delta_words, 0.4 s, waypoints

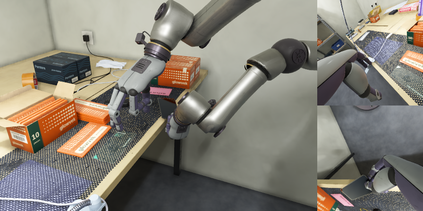R 52 471 829, -27 14 95, 2 99 -14, 0, tips 17 42 136, 23 58 137, 6 56 138, -11 30 87. L -66 311 565, -5 100 4, 64 0 77, 88, tips 16 1 137, 27 -104 138, 6 -104 138, -11 -30 88. Camera 469, 0 45 89, 100 0 0

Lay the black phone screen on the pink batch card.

R up 3 open 1t504536482i499482491m500480488r500498491 L right 0 close 1t500500500i500500500m500500500r500500500
